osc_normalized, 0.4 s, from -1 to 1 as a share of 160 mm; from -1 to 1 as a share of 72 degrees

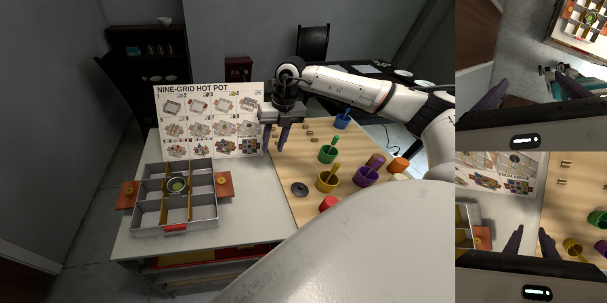R 429 -434 135, 0 0 -100, -51 -86 0, 42. L 302 322 497, 0 0 -100, 0 -100 0, 128. Base. Head -34 45. Camera 138 -46 572, 59 -40 -70, -57 -82 0

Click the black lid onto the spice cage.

[-0.391, -0.103, 0.147, 0.001, 0.002, 0.195, 0.35, 0.000, 0.000, 0.000, 0.000, 0.000, 0.000, -1.00, 0.000, 0.000, 0.000, 0.000, 0.000]
